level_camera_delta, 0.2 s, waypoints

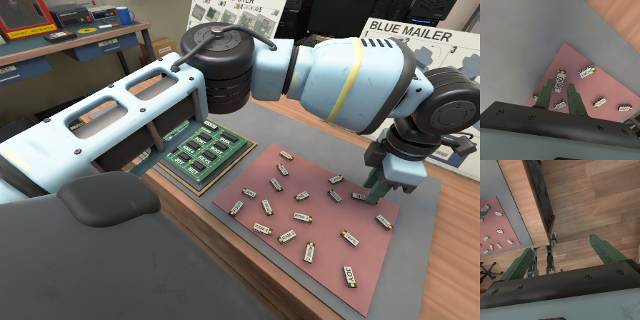R 440 126 -43, 0 100 0, 77 0 -63, 110. L 276 358 251, 1 100 0, -32 0 -95, 28. Base. Head 39 46. Camera 409, 0 73 69, 100 0 0

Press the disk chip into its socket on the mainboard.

R500500500 L500507500 E500500
